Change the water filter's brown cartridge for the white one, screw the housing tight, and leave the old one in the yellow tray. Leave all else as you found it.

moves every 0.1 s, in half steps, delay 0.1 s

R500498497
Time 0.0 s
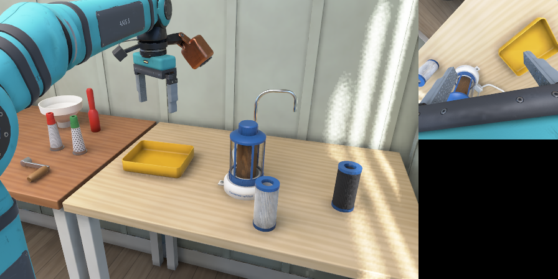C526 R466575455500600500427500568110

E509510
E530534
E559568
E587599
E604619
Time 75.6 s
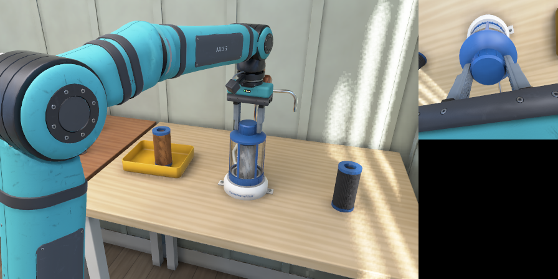C526 R526595461500600500412500548051

R499498498500632500500
R500498497500632500500
R499498497500632500500
R499496497500632500500
R498496498500632500500
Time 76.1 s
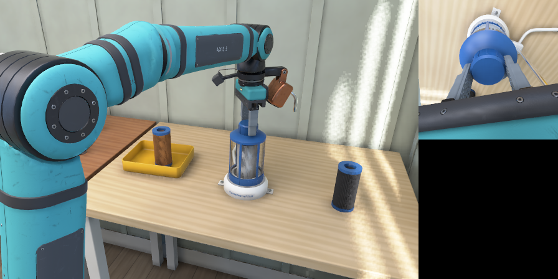C526 R526595461500600500487500599051

R500496498500632500500
R500496498500632500500
R499496498500620500500
R499496498500600500500
R499496498500582500500
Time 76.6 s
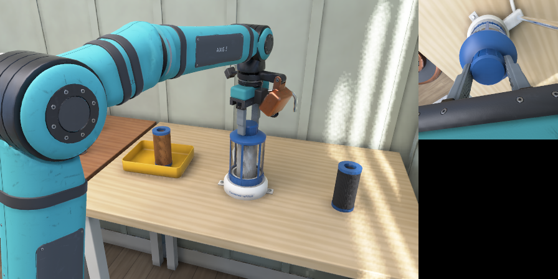C526 R526596461500600500571500570051

R500496497500574500500
R500496497500570500500
R499496497500570500500
R499496497500570500500
R499496497500574500500
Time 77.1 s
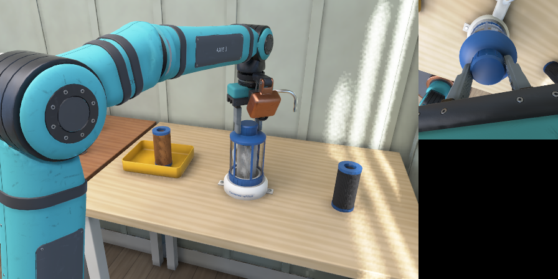C526 R526596461500600500595500532052

R499496498500564500500
R500498498500542500500
hold
hold
hold
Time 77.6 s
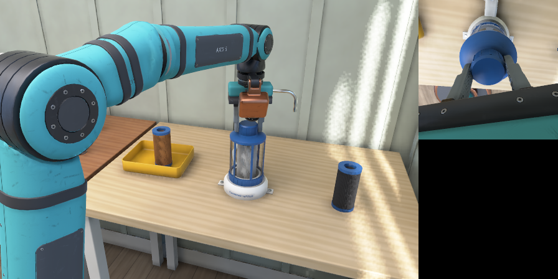C526 R526596461500600500600500500052

hold
R500498498500508500539
hold
hold
hold
R498492496
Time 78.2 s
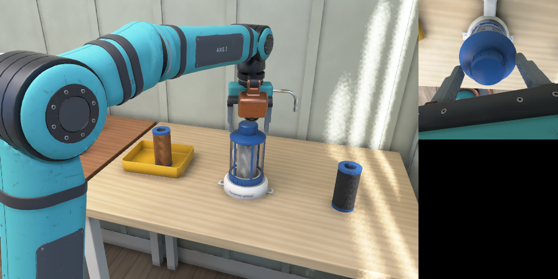C526 R526596461500600500600500497090

R498474496
R498448496
R498422496
R494404492
R487396487
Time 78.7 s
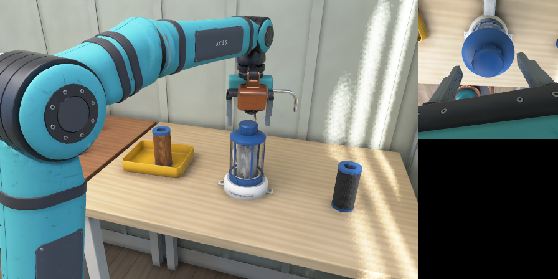C526 R526589461500600500600500496090

R481398479
R477412475
R479430477
R485456483
hold
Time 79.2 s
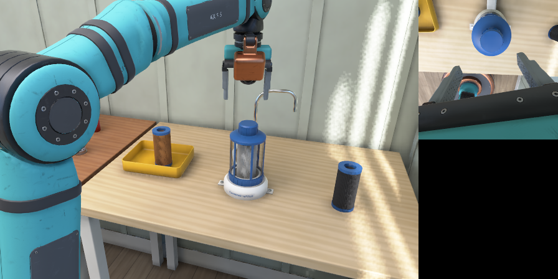C526 R523570457500600500600500496090

hold
hold
hold
hold
hold
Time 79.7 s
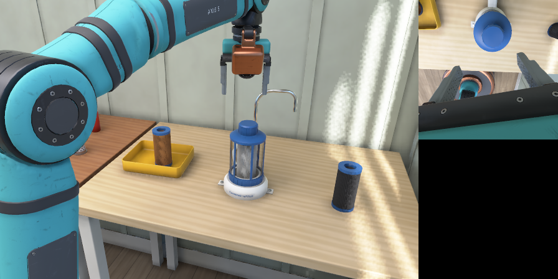C526 R522568456500600500600500496090

hold
hold
hold
hold
hold
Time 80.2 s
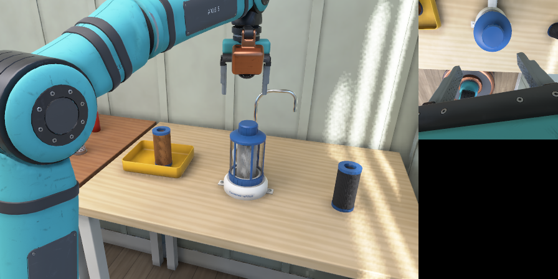C526 R522568456500600500600500496090

done
